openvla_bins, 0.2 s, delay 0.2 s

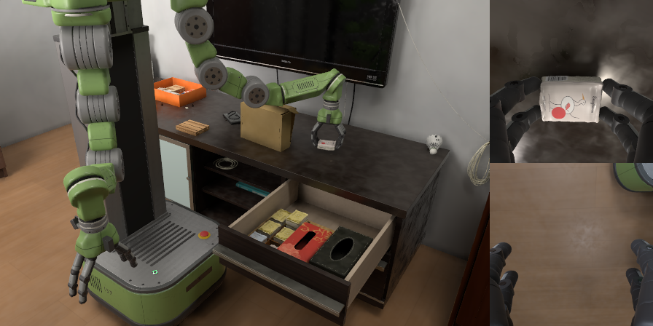R -337 272 1029, 0 88 47, 59 -38 71, 126, tips 18 -74 147, 18 74 147, -18 74 147, -18 -74 147. L 328 -80 1703, 0 88 47, 95 15 -28, 65, tips 18 40 147, 18 -41 147, -18 -41 147, -18 40 147. Base. Camera 1271, 0 -88 -47

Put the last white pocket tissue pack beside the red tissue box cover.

128 128 128 128 128 128 255 128 128 128 128 128 128 128 128 128 128 128 128 108 144 91 129 102 115 128 128 128 128 128 128 128 128 128 128 128 128 128 128 128 128
